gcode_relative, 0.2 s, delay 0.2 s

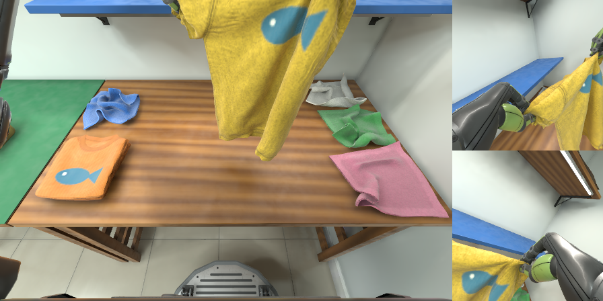R 422 -159 446, 58 -10 -81, 73 -37 57, 0, tips 17 38 125, 22 52 126, 8 51 126, -13 47 121, -28 49 109. L 533 87 380, -6 -56 -83, -74 59 -34, 0, tips 15 -39 125, 22 -52 126, 6 -48 125, -12 -46 122, -28 -85 110. Base. Head 0 52. Camera 98 1 489, 62 0 -78, 0 -100 0

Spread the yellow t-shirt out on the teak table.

T1 G91 G1 X-8.1 Y-12.3 Z-2.0 A0.9 B1.3 C-1.7 S0.0
T2 G91 G1 X3.9 Y-19.7 Z18.5 A1.3 B-4.4 C0.8 S0.0
